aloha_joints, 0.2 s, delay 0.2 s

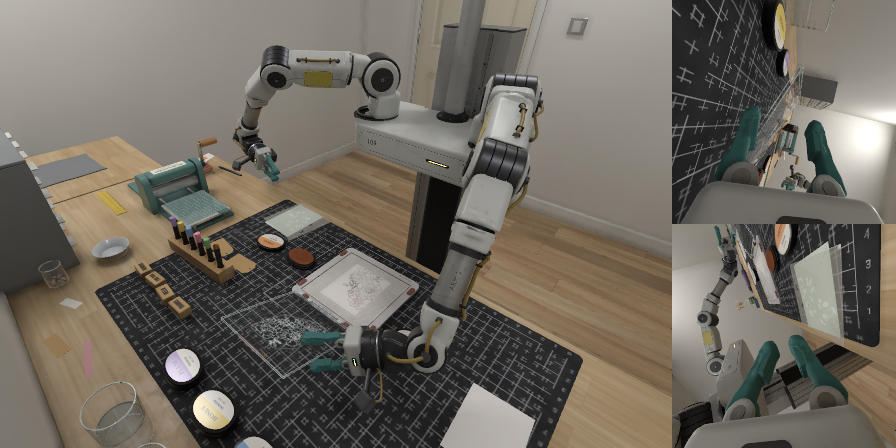R joints 41 79 -30 80 -123 -104 -89, 285 -396 114, 13 92 -38, -5 -37 -93, 12. L joints 21 93 10 52 -93 -62 -61, 632 151 79, 56 -79 -24, 4 -27 96, 50. Torso joints 741. Camera 887 446 618, -60 -57 -56, -69 72 0
[0.361, 1.625, 0.177, 0.901, -1.620, -1.087, -1.059, 0.70, 0.717, 1.387, -0.521, 1.388, -2.146, -1.821, -1.561, 0.17, 0.741]

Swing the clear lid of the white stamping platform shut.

[0.359, 1.623, 0.174, 0.898, -1.628, -1.097, -1.058, 0.69, 0.718, 1.387, -0.522, 1.387, -2.146, -1.821, -1.561, 0.17, 0.741]
